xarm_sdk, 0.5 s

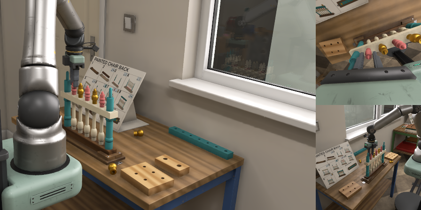R 392 370 243, 0 0 -100, -25 -97 0, 26. Base. Camera -441 -921 657, 68 66 -31, 71 -70 7
arm.set_servo_cartesian([391.9, 370.3, 243.1, -179.9, 0.1, -14.7])
arm.set_gripper_position(204)
base.move(0.0, 0.0, 0.0)

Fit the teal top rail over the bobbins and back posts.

arm.set_servo_cartesian([393.2, 368.8, 271.0, -180.0, 0.1, -15.2])
arm.set_gripper_position(397)
base.move(0.0, -0.2, 0.0)
